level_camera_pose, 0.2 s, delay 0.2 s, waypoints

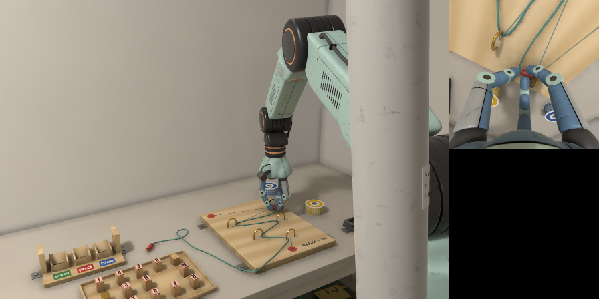R 142 511 1036, 3 100 -5, -48 6 88, 11, tips 0 -17 146, 15 5 150, -6 6 146. Base. Camera 548, -1 31 95, 100 2 0
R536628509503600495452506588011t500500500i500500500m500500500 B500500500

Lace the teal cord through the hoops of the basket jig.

R536628510503600494457506590000t500500501i493500498m507499497
